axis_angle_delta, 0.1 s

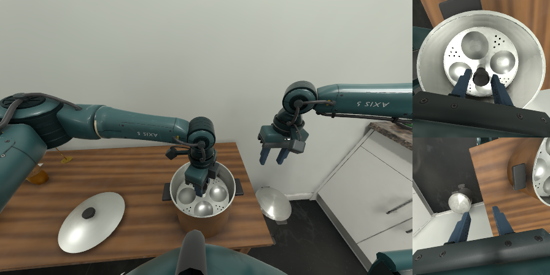R 402 -236 222, 1 1 -100, 4 100 1, 46. L 366 -14 157, 0 0 -100, 88 -47 0, 42. Base. Camera 115 -6 551, 79 -6 -62, -7 -100 0

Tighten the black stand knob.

right position: 0.0 0.0 0.0
left position: 0.0 0.0 0.0; gripper: 0.2
base: 0.0 0.0 0.0
